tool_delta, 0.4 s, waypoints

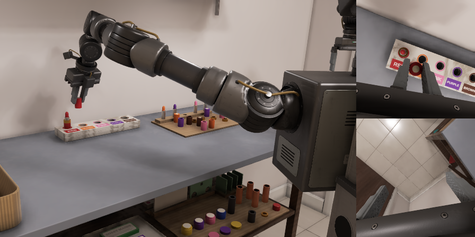R 689 197 1474, 0 100 0, -98 0 -17, 110. L -339 322 1256, -29 92 27, 67 0 74, 23. Base. Camera 460, 1 29 96, 100 -5 0

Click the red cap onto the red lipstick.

R500500500 L514468514501501500478 B500500500
